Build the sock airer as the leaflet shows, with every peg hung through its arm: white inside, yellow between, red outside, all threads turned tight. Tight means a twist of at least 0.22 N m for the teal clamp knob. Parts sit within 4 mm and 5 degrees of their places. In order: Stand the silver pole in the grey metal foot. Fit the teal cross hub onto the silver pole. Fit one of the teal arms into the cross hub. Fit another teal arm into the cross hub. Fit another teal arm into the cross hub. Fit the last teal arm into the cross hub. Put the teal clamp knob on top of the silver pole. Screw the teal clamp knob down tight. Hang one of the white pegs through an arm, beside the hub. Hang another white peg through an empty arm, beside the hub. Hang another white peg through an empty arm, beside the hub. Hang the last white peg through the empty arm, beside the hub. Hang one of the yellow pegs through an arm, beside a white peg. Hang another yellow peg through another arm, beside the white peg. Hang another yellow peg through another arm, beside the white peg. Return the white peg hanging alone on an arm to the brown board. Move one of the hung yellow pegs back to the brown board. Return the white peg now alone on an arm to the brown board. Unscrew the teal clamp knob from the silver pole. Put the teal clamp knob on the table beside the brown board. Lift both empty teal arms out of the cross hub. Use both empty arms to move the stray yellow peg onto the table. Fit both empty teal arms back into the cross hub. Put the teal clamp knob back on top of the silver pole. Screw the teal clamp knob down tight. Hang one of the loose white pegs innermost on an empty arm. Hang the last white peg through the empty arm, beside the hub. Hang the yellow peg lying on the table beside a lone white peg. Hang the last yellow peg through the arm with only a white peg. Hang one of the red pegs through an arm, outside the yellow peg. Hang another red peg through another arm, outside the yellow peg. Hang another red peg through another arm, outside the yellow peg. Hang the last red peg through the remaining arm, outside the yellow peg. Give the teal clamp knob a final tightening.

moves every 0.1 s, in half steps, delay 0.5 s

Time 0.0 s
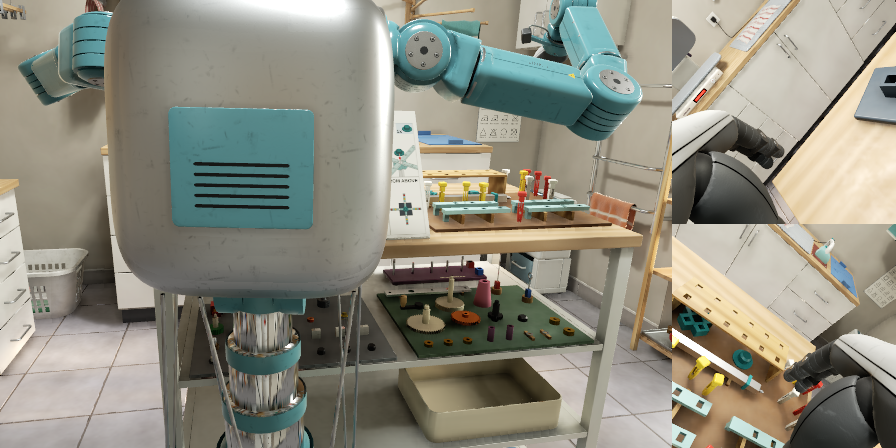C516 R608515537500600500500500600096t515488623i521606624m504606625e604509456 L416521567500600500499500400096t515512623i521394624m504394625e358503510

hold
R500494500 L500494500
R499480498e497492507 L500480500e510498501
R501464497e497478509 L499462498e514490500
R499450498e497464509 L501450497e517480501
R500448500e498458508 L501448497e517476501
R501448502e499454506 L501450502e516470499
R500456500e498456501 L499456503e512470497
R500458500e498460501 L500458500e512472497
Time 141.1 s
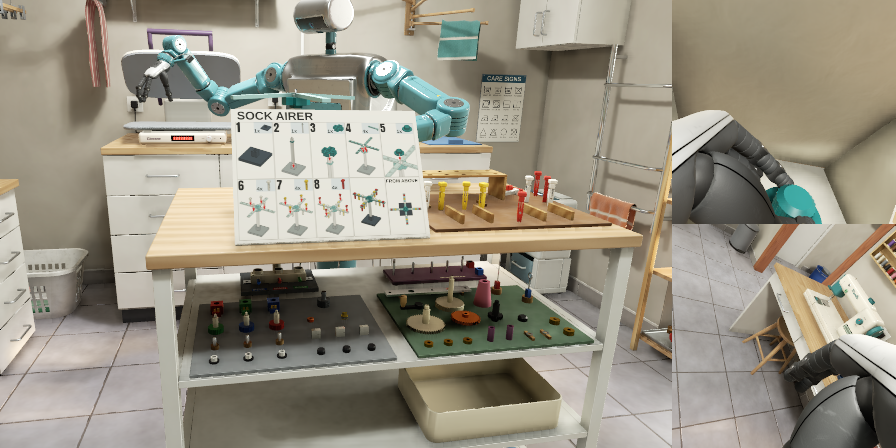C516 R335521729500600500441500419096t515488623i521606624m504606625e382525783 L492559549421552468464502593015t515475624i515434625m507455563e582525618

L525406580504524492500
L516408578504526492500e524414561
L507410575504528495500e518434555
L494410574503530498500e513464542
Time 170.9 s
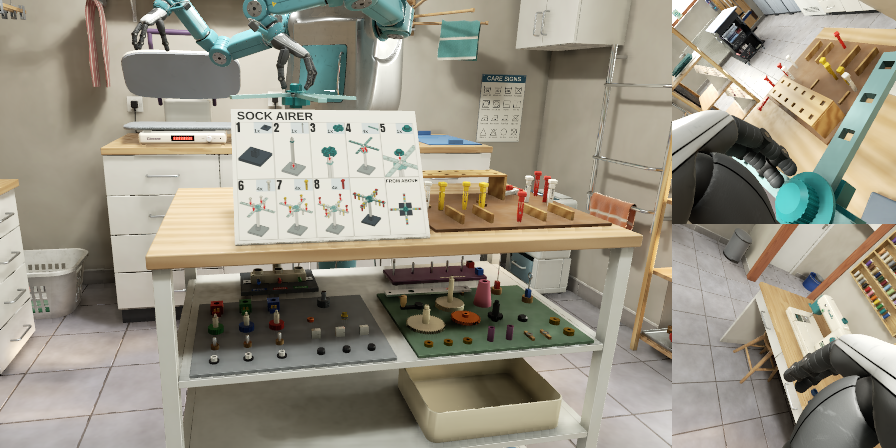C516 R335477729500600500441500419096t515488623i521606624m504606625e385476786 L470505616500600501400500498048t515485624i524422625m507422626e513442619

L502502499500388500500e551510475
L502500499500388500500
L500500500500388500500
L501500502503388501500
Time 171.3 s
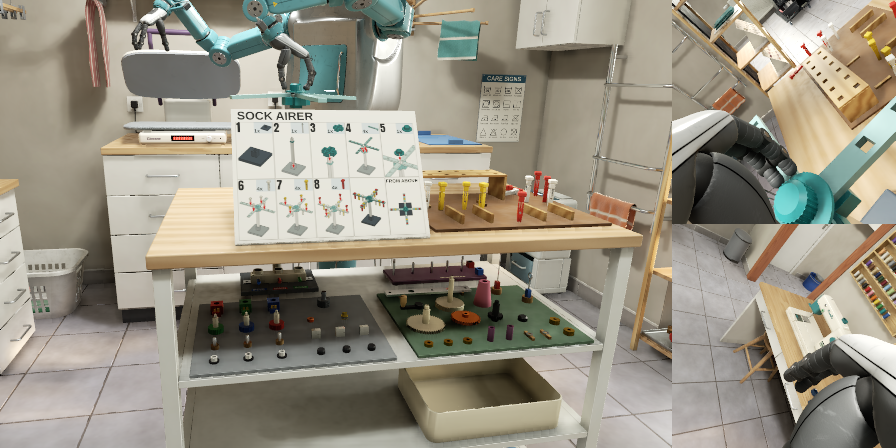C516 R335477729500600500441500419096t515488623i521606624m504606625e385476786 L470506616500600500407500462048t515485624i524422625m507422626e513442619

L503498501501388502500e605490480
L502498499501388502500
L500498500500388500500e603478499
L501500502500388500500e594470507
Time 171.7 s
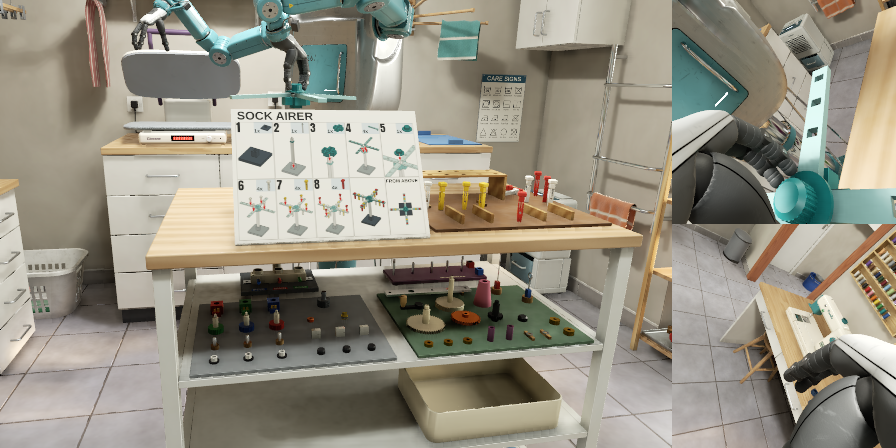C516 R335477729500600500441500419096t515488623i521606624m504606625e385476786 L470506616500600499461500408048t515485624i524422625m507422626e522444614

L501500502499394503500e578454515
L499500503499400503500
L499500503499418503500
L499498503501440502500e493426526
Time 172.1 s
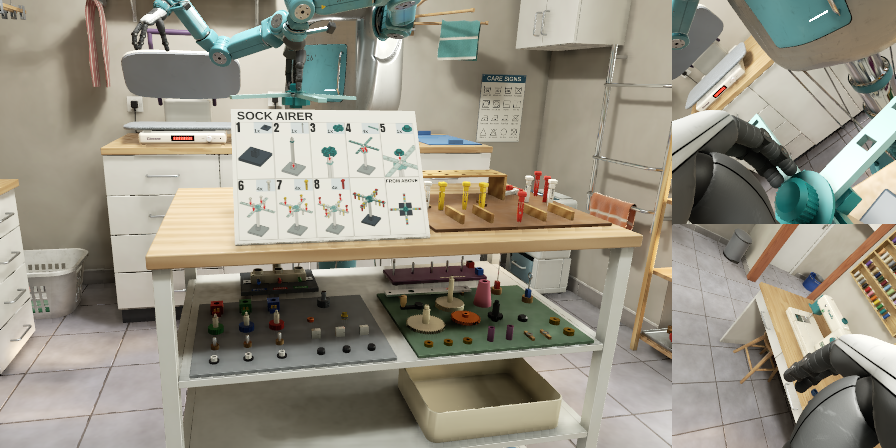C516 R335477729500600500441500419096t515488623i521606624m504606625e385476786 L470506615500600500541500409048t515485624i524422625m507422626e543443610

L498498501500454500500
L500498500500458500500e478444524
L501500502500460500500e492474513
L504502502502458499500e499494503
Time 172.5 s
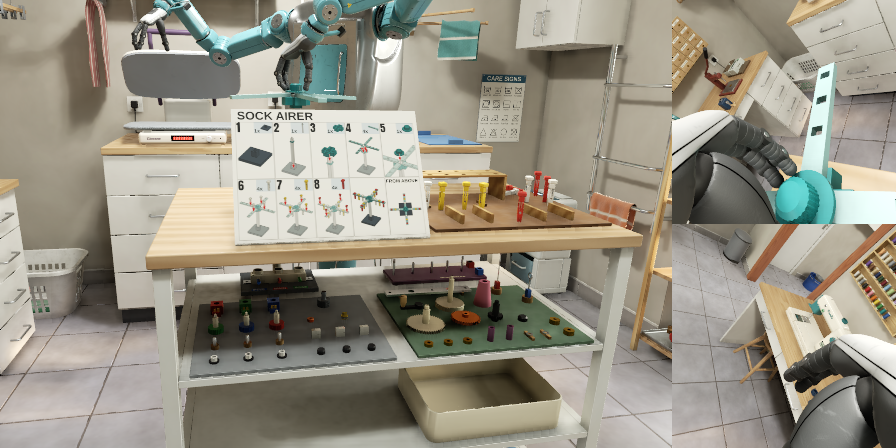C516 R335477729500600500441500419096t515488623i521606624m504606625e385476786 L470506615501600500593499464048t515485624i524422625m507422626e558434613

L501500502502452499500e507516493
L497500499500444500500e512540482
L498498497498442501500e510548479
L498498497498434501500e494550477
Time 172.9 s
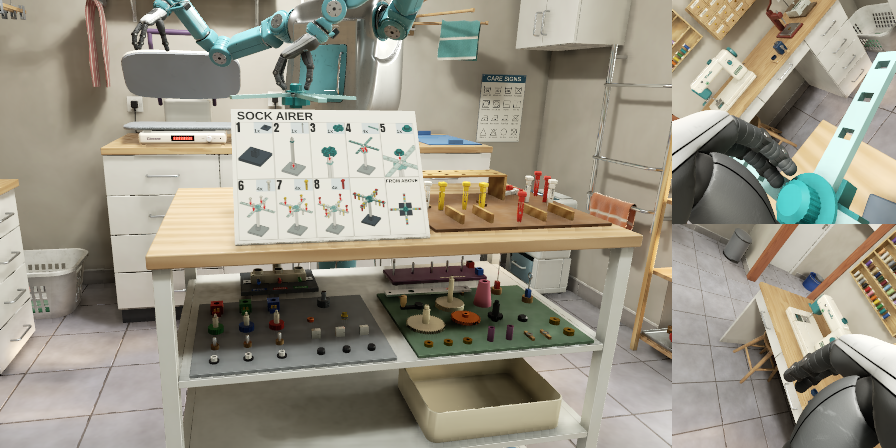C516 R334477729500600500441500419096t515488623i521606624m504606625e385476786 L470506616500600500600500501048t515485624i524422625m507422626e555419618

L499500498500414500500e464546478
L500500500500396500500
L498500501500388500500
L498500501499386498500e389492510
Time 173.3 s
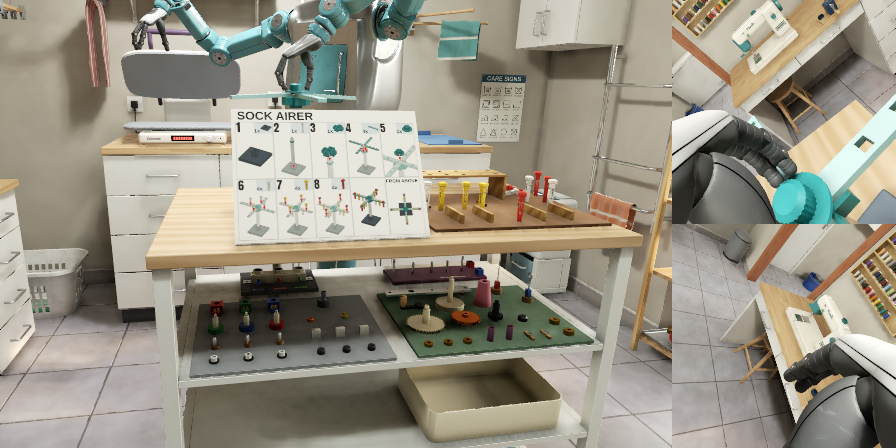C516 R335477729500600500441500419096t515488623i521606624m504606625e385476786 L471506616501600501594499535048t515485624i524422625m507422626e556422617

L500502500499386498500
L501500502499386498500e399494525
L501500502501386497500
L500500500501392497500t500494500i499505500m500505500e426508523
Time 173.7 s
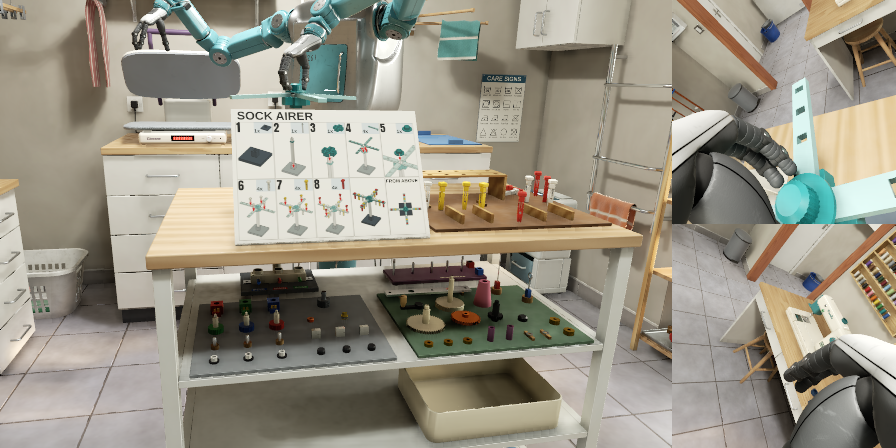C516 R335477729500600500441500419096t515488623i521606624m504606625e385476786 L471506616500600501558499582048t515485624i524422625m507422626e550430613

L501502502501406497500m500506500e442504522
L501500502499424498500t500494500i500505500e457494522
L500500500500444500500t500495500i500505500m500506500
L499500498500462500500i500505500m500506500
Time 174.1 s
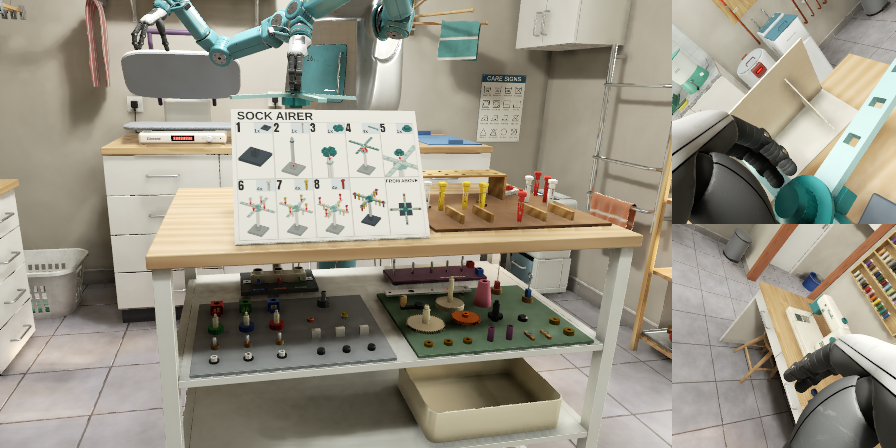C516 R335477729500600500441500419096t515488623i521606624m504606625e385476786 L470506616499600501480499598048t515485624i524422625m507422626e528430616

L500500500500480500500t499496500i500505500m500506500
Lt499496500i500505500m500506500
Lt500501500i500505500m500501500
L500500500500508500500t500501500i500505500
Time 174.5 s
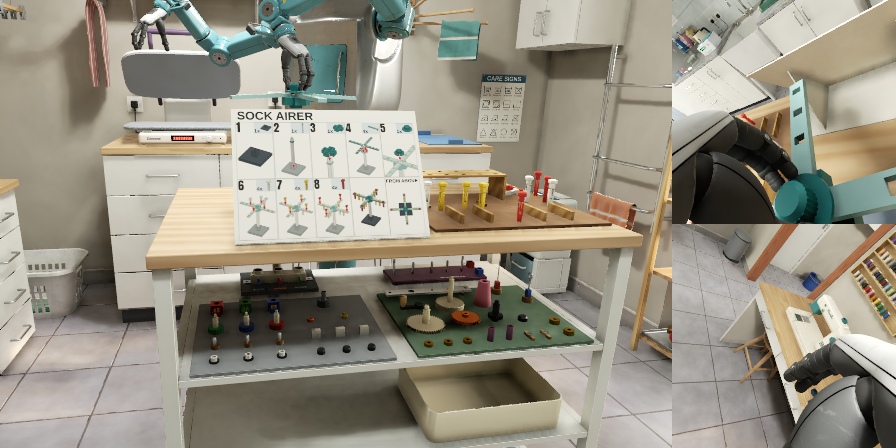C516 R335477729500600500441500419096t515488623i521606624m504606625e385476786 L470506616500600500422500562038t516479624i524426625m507427626e516431620

L500500500500522500500i500505500
L500500500500540500500t500495499i500501500m500503499
L500500500500558500500t500491498i500501499m499505498e522480497
L500500500500576500500t500491498
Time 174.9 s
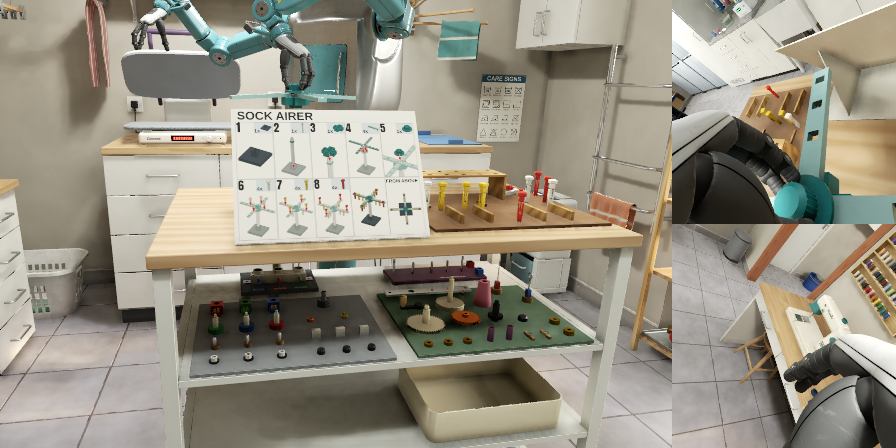C516 R335477729500600500441500419096t515488623i521606624m504606625e385476786 L470506616500600500412500547029t515476625i524432625m507432626e514432621

L500500500500594500500i499502499
L502500499500606500500t499493499m500505499
L502500499500612500500t499492498i499503499m500506498
L502500499501612502500t499490498i500504499
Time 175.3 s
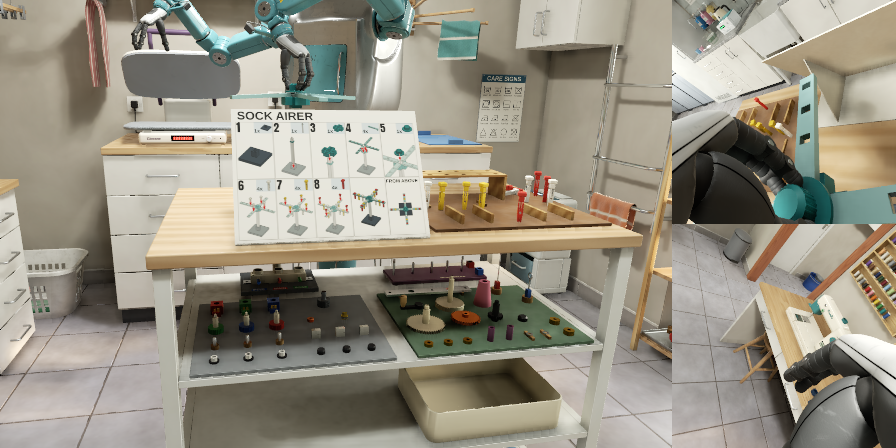C516 R335477729500600500441500419096t515488623i521606624m504606625e385476786 L470506616500600500420500560027t515477625i524437626m507433626e515431620

L500500500501612502500t499489498m500507498e608506481
L500500500500612500500t499488497i500505499
L501500502500612500500t498488497m500507497
L502500499501606502500i499504499
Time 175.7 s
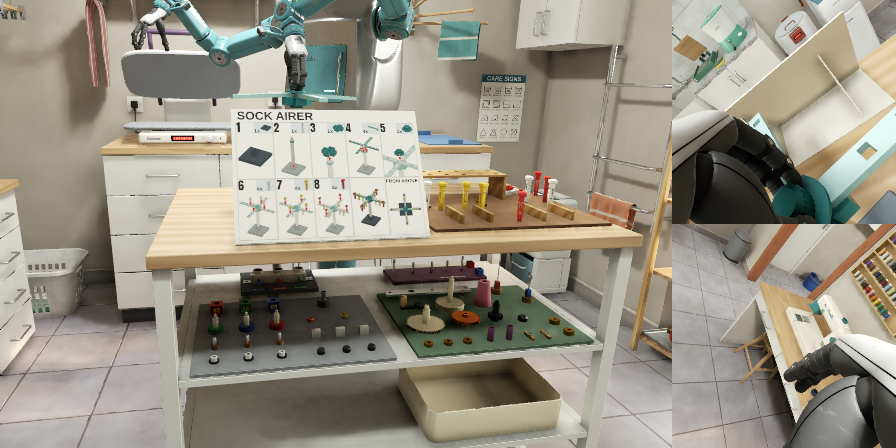C516 R334477729500600500441500419096t515488623i521606624m504606625e385476786 L470506616500600500473500596025t516475624i523436625m506434625e525427618

L501500497501590502500m500508497e563508504
L501500497501576502500e532492508
L501500497503568501500
L499500496501564502500e515516497
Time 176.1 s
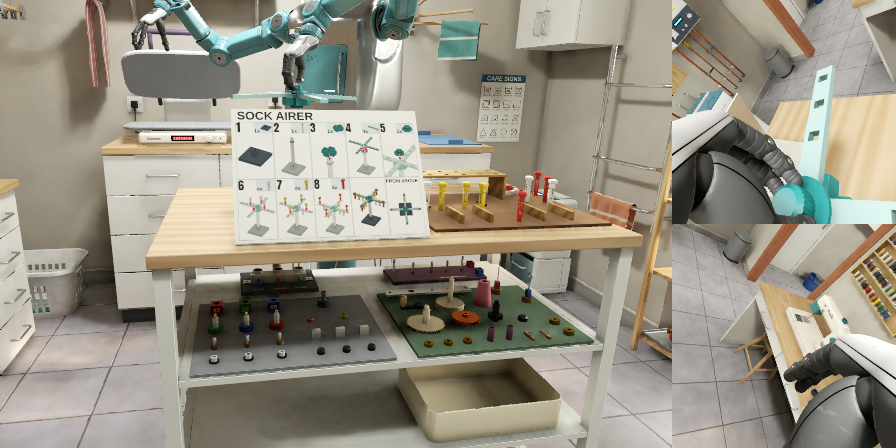C516 R335477729500600500441500419096t515488623i521606624m504606625e385476786 L470506616501600500552500585024t516474624i524437625m506434626e546428614

L498500494500562500500e516550487
L499500496500562500500e511568483
L499500498500570500500e502582482
L500500500500584500500e483582482
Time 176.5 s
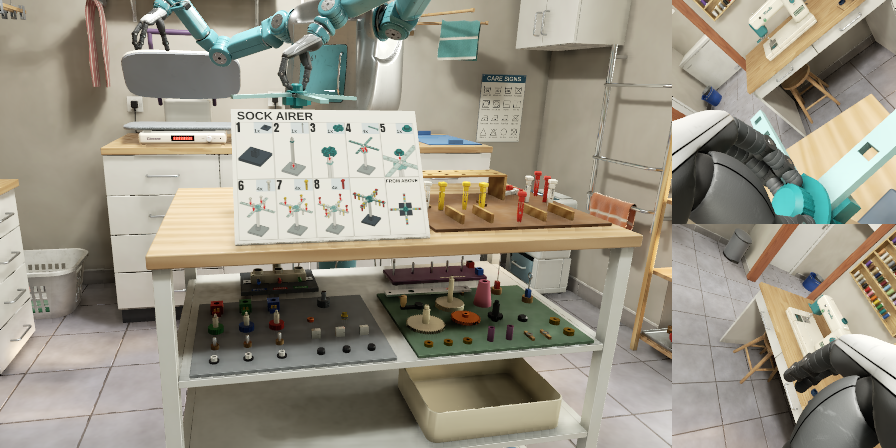C516 R335476729500600500441500419096t515488623i521606624m504606625e385476786 L471506616501600500594500534024t516474624i524437625m506434625e560429614

L500500500501596502500
L500500500501606502500
L498500501498612501500e408522492
L498500501498614501500
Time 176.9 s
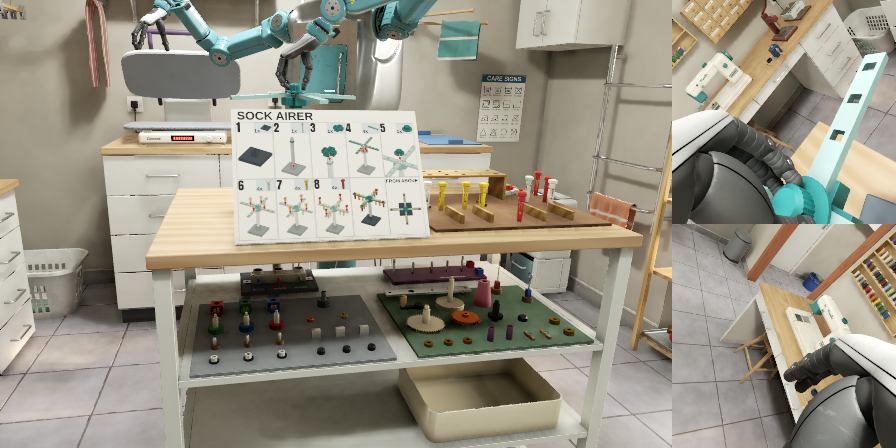C516 R335477729500600500441500419096t515488623i521606624m504606625e385476786 L470506616501600500599499489024t516474624i524437625m506434625e563437613

L498498501498614501500e388506505
L498498501499614498500e389488517
L498498501497614499500t497488497
L497498499497614499500e404484528
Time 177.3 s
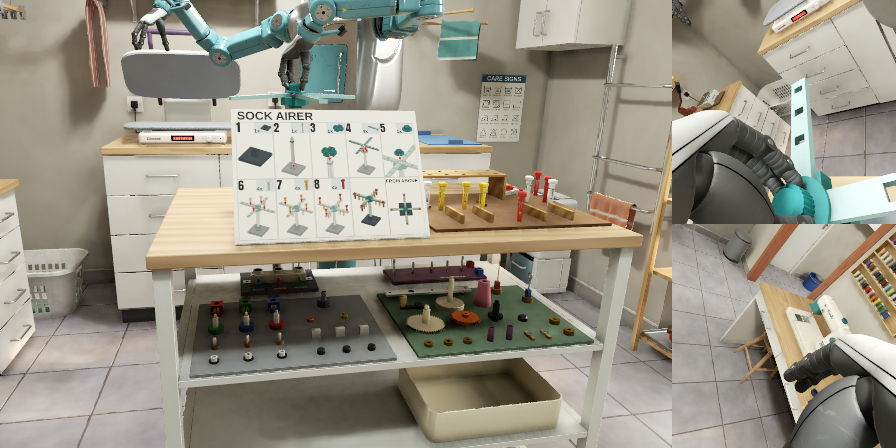C516 R335477729500600500441500419096t515488623i521606624m504606625e385476786 L471506616500600501572500430024t516474624i524437625m506434625e554451609

L500500500497614499500e421476529
L499498498494614499500e432458531
L501498497494612499500e453456527
L501498497494598499500
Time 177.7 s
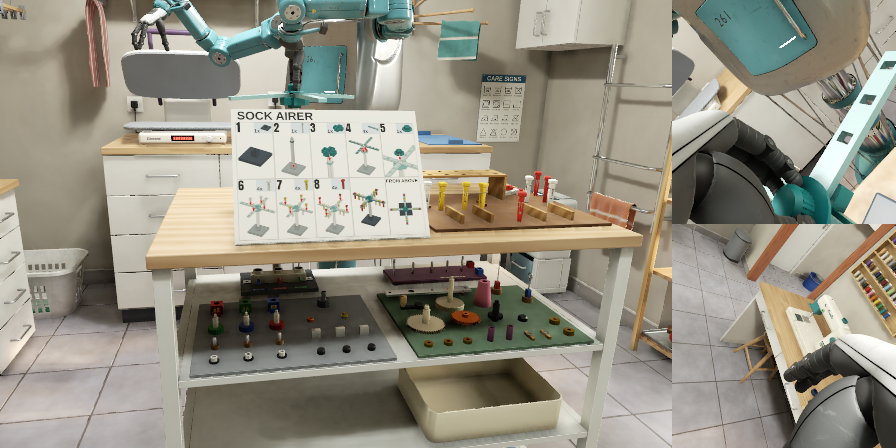C516 R335477729500600500441500419096t515488623i521606624m504606625e384476786 L470506616499600502498502400024t516474624i524437625m506434626e533452610

L502498499497582499500e484470513
L499498498497562499500
L499498498497542499500t499492498i500503499m500506498
L499498498498522501500t500498500i500501500m500502500
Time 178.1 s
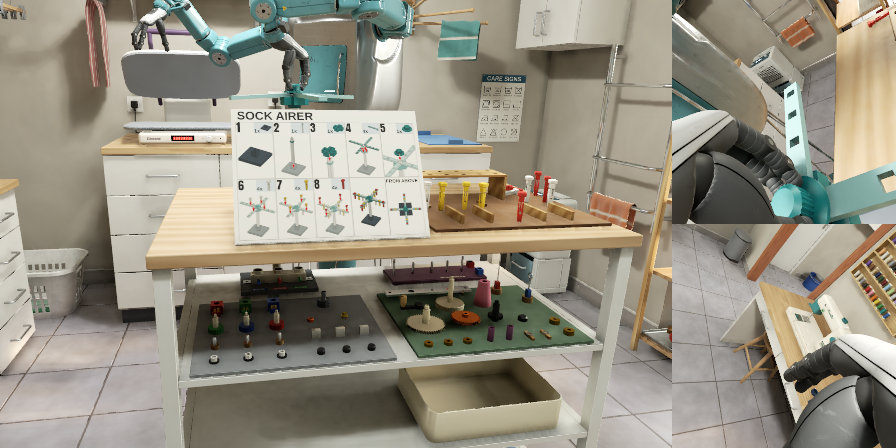C516 R335477729500600500441500419096t515488623i521606624m504606625e385476786 L470506616499600502425501433024t514474624i524437625m506433626e516448616

Lt500501500i500499500m500499500
L500498500500500500500t500501500i500498500m500498500
Lt500501500i500498500m500498500
Lt500502500i500497500m500498500
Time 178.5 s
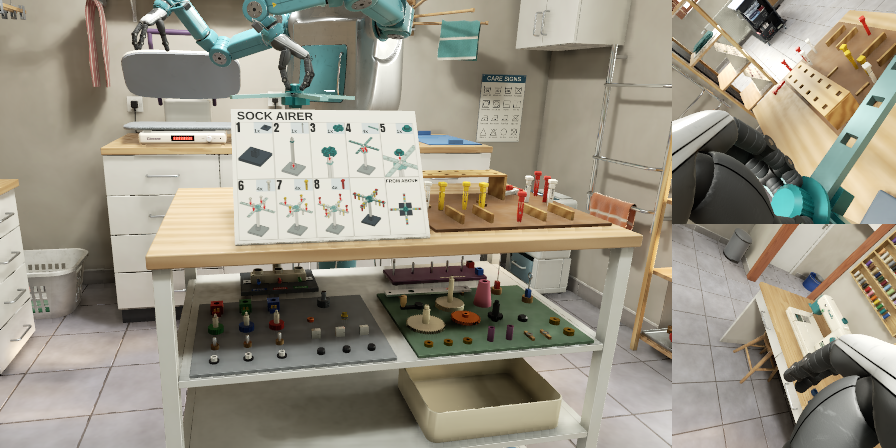C516 R335477729500600500441500419096t515488623i521606624m504606625e385476786 L470506616500600501401500488024t514474624i524437625m506433626e512442619

Lt500506499i500492500m500494499
Lt500509500i500488500m500491499
Lt500507500
Li500494500
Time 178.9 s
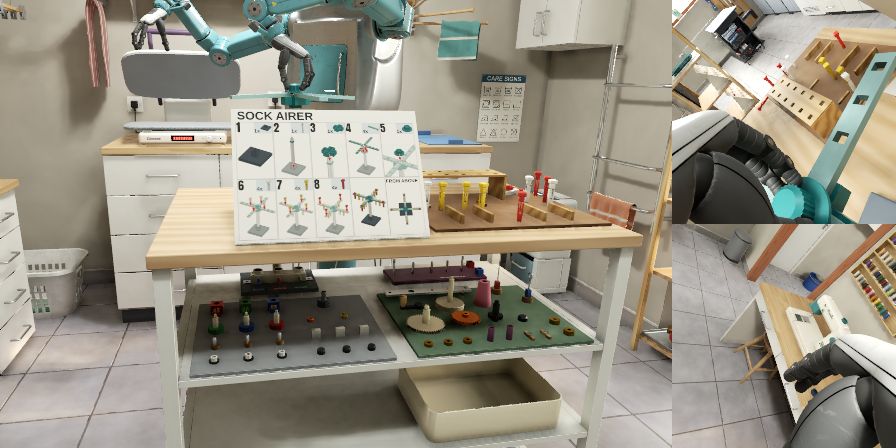C516 R335477729500600500441500419096t515488623i521606624m504606625e385476786 L470506616500600500400500497027t515476624i524436625m506432626e512441619

Lt501501500
hold
Li500499500
hold
